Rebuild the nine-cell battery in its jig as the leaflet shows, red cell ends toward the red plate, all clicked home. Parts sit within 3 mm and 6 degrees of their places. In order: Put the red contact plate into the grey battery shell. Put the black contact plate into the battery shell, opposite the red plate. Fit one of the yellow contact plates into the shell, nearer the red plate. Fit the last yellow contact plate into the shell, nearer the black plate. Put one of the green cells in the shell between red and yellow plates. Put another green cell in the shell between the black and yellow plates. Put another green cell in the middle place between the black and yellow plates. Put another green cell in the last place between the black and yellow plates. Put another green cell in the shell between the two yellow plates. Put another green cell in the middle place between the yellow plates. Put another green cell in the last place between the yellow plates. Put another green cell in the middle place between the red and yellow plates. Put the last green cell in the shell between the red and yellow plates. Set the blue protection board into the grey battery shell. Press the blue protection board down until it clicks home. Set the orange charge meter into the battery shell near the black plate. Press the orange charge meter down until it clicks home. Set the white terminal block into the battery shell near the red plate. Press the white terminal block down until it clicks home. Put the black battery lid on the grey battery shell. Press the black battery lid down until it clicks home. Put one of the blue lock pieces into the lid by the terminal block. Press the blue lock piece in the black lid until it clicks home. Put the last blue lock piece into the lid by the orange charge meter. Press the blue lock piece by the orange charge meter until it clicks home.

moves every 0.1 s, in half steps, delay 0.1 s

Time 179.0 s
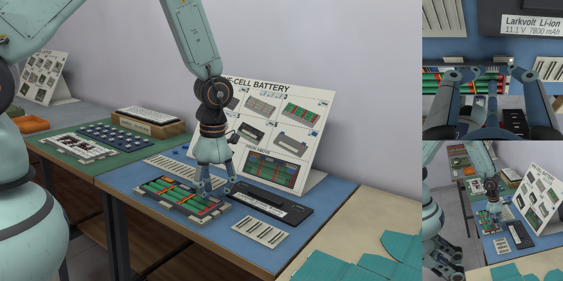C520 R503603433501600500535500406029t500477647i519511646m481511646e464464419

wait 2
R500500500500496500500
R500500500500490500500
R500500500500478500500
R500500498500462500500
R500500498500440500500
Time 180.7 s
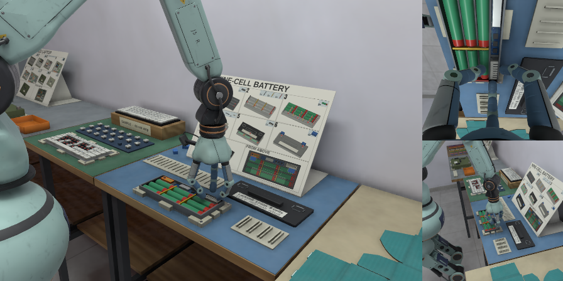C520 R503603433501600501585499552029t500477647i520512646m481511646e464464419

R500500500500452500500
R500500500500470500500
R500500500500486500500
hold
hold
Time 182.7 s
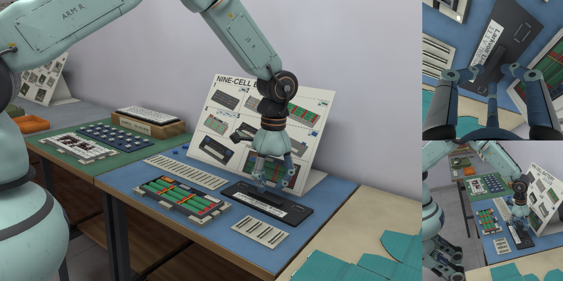C520 R538600440500600500567500574036t500474647i523513646m478513646e477479419

R499516502
R498520500
R498522500
R500522500
R500518502
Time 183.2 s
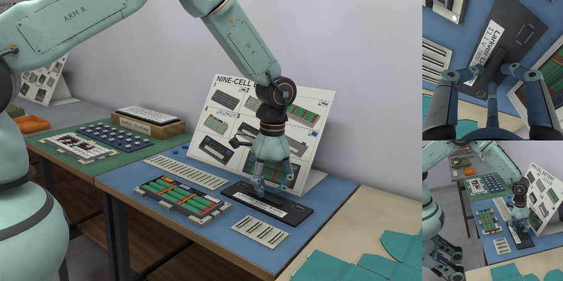C520 R538605440500600500567500574036t500474647i523513646m478513646e479483420

R500514500
R500510500
hold
hold
R500500500
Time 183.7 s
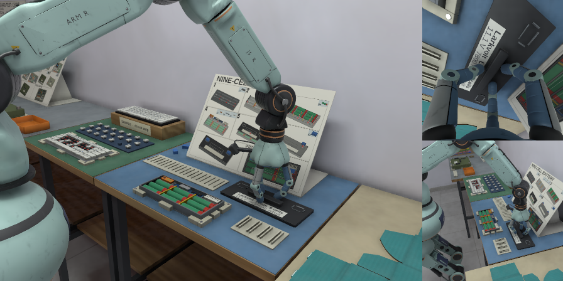C520 R538608440500600500567500574036t500474647i523513646m478513646e480484421

hold
Rt500506500i495498500m504497500
Rt500512500i490495500m510494500
Rt500512500i490495500
Rt500504500i495497500m505497500
Rt500503497i498497497m503497497
Rt500504496i496495496m505495496
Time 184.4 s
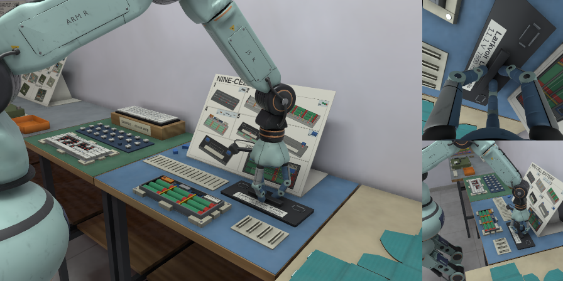C520 R538608440500600500567500574024t500480648i516511647m483511647e480484421

R500500500t500505496m504496496
R500490500t500510497i493494497m506494497
R498478500t500509498m507495498
R484466502
R466458503
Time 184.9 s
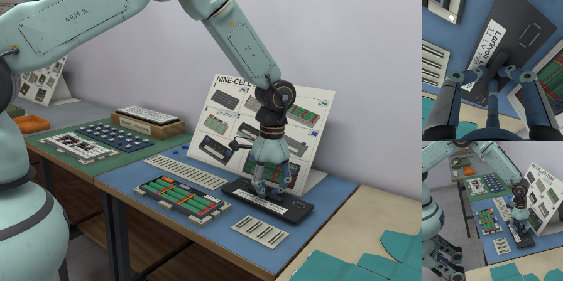C520 R538605440500600500567500574020t500480647i514510646m486510646e479482420

R435462504m502495498
R405472508498498500500i497496498m502495498
R389482510498496500500
R383488509497496503500
R378494509
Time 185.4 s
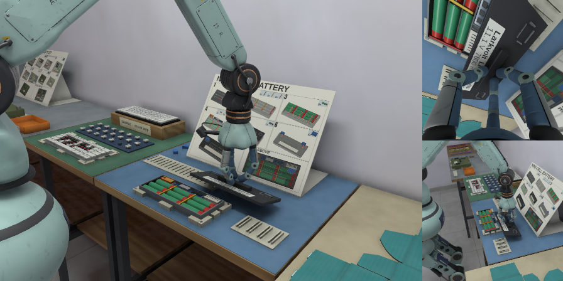C520 R511597442500600498566501576015t500482647i511509645m489509645e464465422

R381498510498498500500
R395504508498496500500
R417510507
R448514505
R474516503499500502500
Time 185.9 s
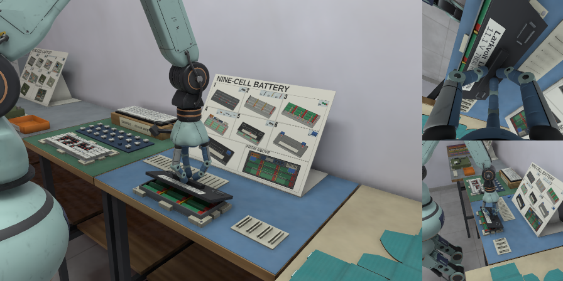C520 R487598444500600497564502577015t500482647i511509645m489509645e454458424

R490512501
hold
hold
R495502495508500498500
R492502492511500495500
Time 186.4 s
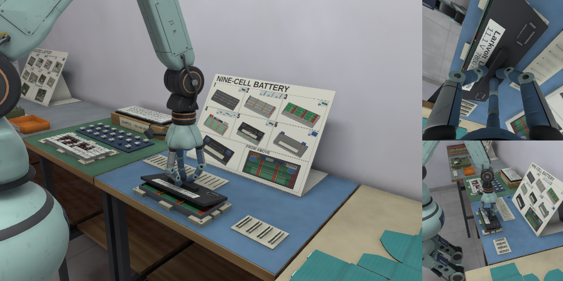C520 R485600444500600497564502577015t500481647i511509645m489509645e454459426

R491504490507500496500
R494506491
R497506495
R499506494
R500504492
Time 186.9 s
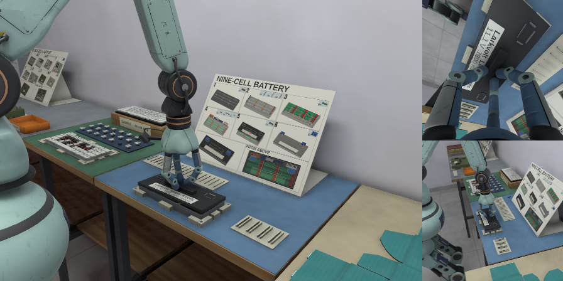C520 R483601442503600502564497577015t500481648i511509645m490510644e454458424

R499502490
R500502492502500500500
R499502496506500499500
R500502498508500498500
R500502498506500499500
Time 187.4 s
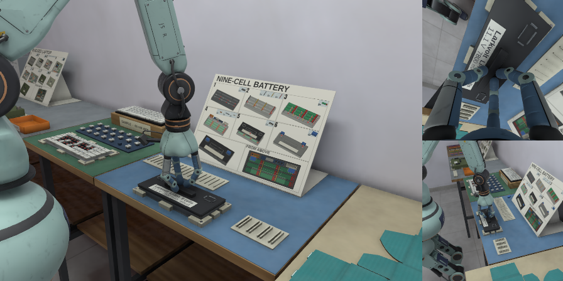C520 R483602440503600505564494577015t500481647i510510645m490510645e454458423

R500502500504500499500
R500504502
hold
hold
R500498502
